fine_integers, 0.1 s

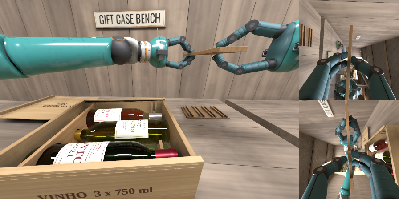R 478 -144 280, 34 94 0, 0 0 -100, 10, tips 0 -13 145, 12 14 146, -12 14 146. L 592 -99 280, 35 -94 -2, -1 -2 100, 2, tips 0 10 145, 12 -9 147, -12 -9 146. Base. Head 5 21. Camera 201 7 255, 93 7 -35, 8 -100 0
47822,-14439,27999,-15548,2717,-2763,1031,0,-1340,14506,1152,1382,14648,-1151,1421,14604,59249,-9933,27999,15746,2713,2913,236,0,1044,14522,1152,-890,14678,-1151,-913,14607,0,0,0,789,3580

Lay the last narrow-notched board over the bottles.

47095,-16982,28347,-15546,2719,-2766,2365,0,-2027,14493,1151,1998,14639,-1152,2034,14593,58904,-9665,27753,16281,2684,2975,0,0,-723,13635,1151,566,14000,-1151,341,14050,7,2,0,813,3581
